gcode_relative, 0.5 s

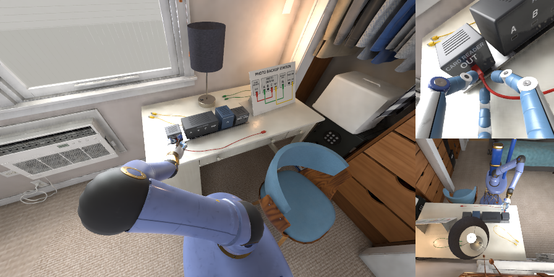R 533 126 49, 85 -23 -47, -52 -47 -72, 24, tips 0 -20 147, 17 10 147, -17 10 147. Base. Camera 14 126 654, 63 -22 -75, -33 -95 0

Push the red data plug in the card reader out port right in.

G91 G1 X0.3 Y-2.1 Z0.6 A20.5 B0.4 C-0.5 S23.7
